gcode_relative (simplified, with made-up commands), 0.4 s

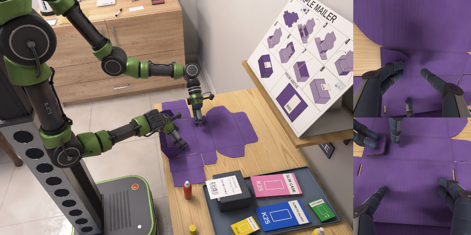R 450 -31 21, 51 -1 -86, 7 -100 5, 108, tips 0 -64 146, 12 62 146, -12 62 147. L 559 29 38, 5 -17 -98, -7 -98 17, 34, tips 0 26 146, 12 -25 147, -12 -25 147. Base. Camera 328 -877 945, 10 72 -68, 98 -20 -8

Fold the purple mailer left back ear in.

T1 G91 G1 X0.0 Y0.0 Z0.0 A0.0 B0.0 C0.0 S104.9
T2 G91 G1 X9.9 Y48.2 Z12.3 A8.1 B5.2 C0.3 S21.7
T2 M100 (thumb) 0.0 -6.6 -0.3
T2 M100 (index) 0.0 4.4 -0.1
T2 M100 (middle) 0.0 7.8 -0.2
